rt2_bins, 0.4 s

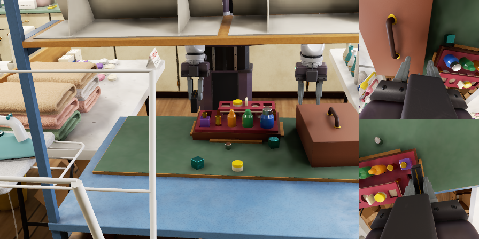R 398 -65 140, 19 -1 -98, -1 -100 1, 23. L 466 322 158, 0 0 -100, -1 -100 0, 45. Base. Camera 1955 171 750, -90 -17 -40, -16 98 -6

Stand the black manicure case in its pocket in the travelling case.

0 106 153 105 128 128 129 218 128 128 128 128 128 128 133 128 128 128
